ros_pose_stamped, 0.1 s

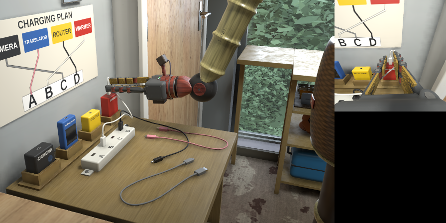R 790 134 122, 99 -6 -11, -6 -100 2, 21. Base. Camera 378 1036 457, 24 -89 -39, -96 -26 1
pose: {position: {x: 0.7898, y: 0.1337, z: 0.1220}, orientation: {x: 0.745, y: -0.015, z: 0.666, w: 0.027}}
gripper: {position: 0.0207}
base: {forward: 0.0000, left: 0.0000, turn_left: 0.000}

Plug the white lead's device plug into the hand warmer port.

pose: {position: {x: 0.7898, y: 0.1335, z: 0.1226}, orientation: {x: 0.746, y: -0.015, z: 0.666, w: 0.027}}
gripper: {position: 0.0231}
base: {forward: 0.0001, left: 0.0000, turn_left: 0.000}
